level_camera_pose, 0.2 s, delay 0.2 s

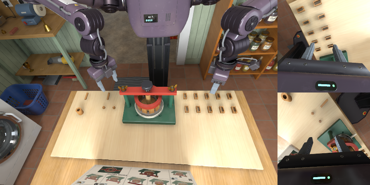R -193 507 450, 0 100 0, 68 0 73, 66. L 272 535 418, 0 100 0, -47 0 -88, 54. Base. Camera 728, -9 79 61, 99 11 0
R452627362500600500568500573066 L568634355500600500453500412054 B500500500

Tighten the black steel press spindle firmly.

R430633364499600500553500585066
